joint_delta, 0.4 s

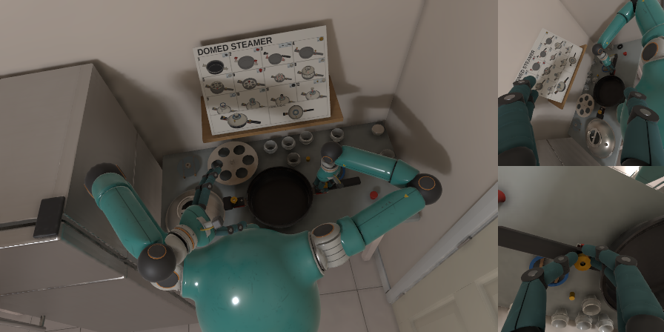R joints 64 93 -47 131 -84 85 123, 343 -314 944, -2 0 -100, -37 93 1, 11, tips 0 -13 143, 12 9 145, -12 21 148. L joints 160 48 -24 117 -68 110 -48, 101 10 1434, 70 -55 -45, -67 -29 -68, 126, tips 0 75 145, 12 -74 147, -12 -74 147. Torso joints 460. Base. Camera -279 -93 2178, 53 5 -85, -11 -99 -12

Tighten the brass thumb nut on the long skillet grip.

R497494486493493494859489t500511496i500493498m500481494 L488501499507499495502500 T503 B500500500
